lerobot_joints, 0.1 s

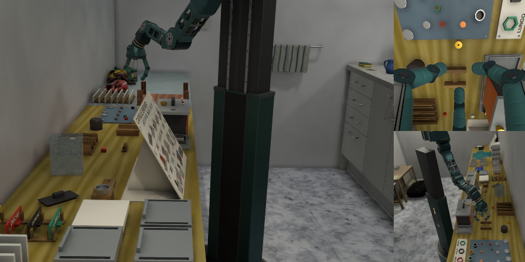R joints 105 42 59 19 -67 150, -41 -570 231, 0 0 -100, -22 98 0, 44, tips 0 -30 152, 26 15 152, -26 15 152. Torso joints 836. Base. Camera 1470 1143 620, -72 -63 -27, -66 75 3
{"j1.pos": 105.3, "j2.pos": 42.4, "j3.pos": 59.4, "j4.pos": 19.3, "j5.pos": -66.7, "j6.pos": 149.9, "grip.pos": 30, "thumb_x.pos": 0.0, "thumb_y.pos": -30.5, "thumb_z.pos": 152.3, "index_x.pos": 26.4, "index_y.pos": 15.2, "index_z.pos": 152.3, "middle_x.pos": -26.2, "middle_y.pos": 15.1, "middle_z.pos": 152.1, "t1.pos": 836.5, "forward.pos": 0.0, "left.pos": 0.0, "turn_left.pos": 0.0}

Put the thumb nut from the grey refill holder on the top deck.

{"j1.pos": 105.3, "j2.pos": 42.4, "j3.pos": 59.7, "j4.pos": 19.3, "j5.pos": -66.9, "j6.pos": 150.0, "grip.pos": 30, "thumb_x.pos": 0.0, "thumb_y.pos": -29.8, "thumb_z.pos": 152.2, "index_x.pos": 26.4, "index_y.pos": 15.5, "index_z.pos": 152.3, "middle_x.pos": -26.2, "middle_y.pos": 15.4, "middle_z.pos": 152.1, "t1.pos": 832.3, "forward.pos": -0.2, "left.pos": 0.0, "turn_left.pos": 0.0}
